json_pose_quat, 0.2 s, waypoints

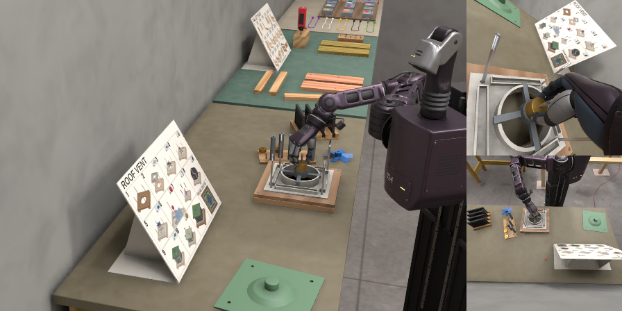R 185 -440 105, 2 0 -100, 97 26 2, 29, tips 15 18 106, 18 60 107, 5 59 107, -8 34 55, -18 33 51. Base. Camera 920 1179 951, -27 -86 -43, -96 29 2
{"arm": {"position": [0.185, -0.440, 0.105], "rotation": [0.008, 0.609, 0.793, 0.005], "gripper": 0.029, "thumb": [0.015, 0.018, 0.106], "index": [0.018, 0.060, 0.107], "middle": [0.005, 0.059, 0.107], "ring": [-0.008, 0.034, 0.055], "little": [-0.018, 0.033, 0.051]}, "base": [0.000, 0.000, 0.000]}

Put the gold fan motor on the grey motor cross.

{"arm": {"position": [0.186, -0.441, 0.099], "gripper": 0.014, "thumb": [0.015, 0.041, 0.100], "index": [0.018, 0.050, 0.105], "middle": [0.005, 0.048, 0.103]}}
